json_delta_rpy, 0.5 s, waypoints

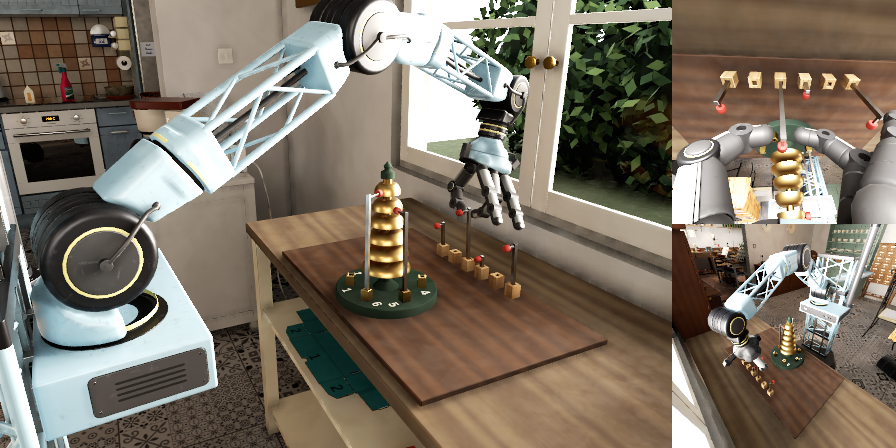R 832 132 151, -32 -4 -94, -8 -99 7, 24, tips 0 -25 157, 30 125 157, 0 23 160, -30 125 157. Base. Camera 41 -703 529, 45 83 -33, 88 -48 -2

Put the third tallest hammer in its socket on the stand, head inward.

{"arm": {"position": {"x": 1.4, "y": -0.6, "z": -1.2}, "grip": 0.08, "thumb": {"thumb_x": 0.0, "thumb_y": 6.4, "thumb_z": 0.0}, "index": {"index_x": 0.0, "index_y": -0.3, "index_z": 0.2}, "middle": {"middle_x": 0.0, "middle_y": -6.8, "middle_z": 0.0}, "ring": {"ring_x": 0.0, "ring_y": -0.1, "ring_z": 0.1}}, "base": {"forward": -0.1, "left": 0.0, "turn_left": 0.0}}
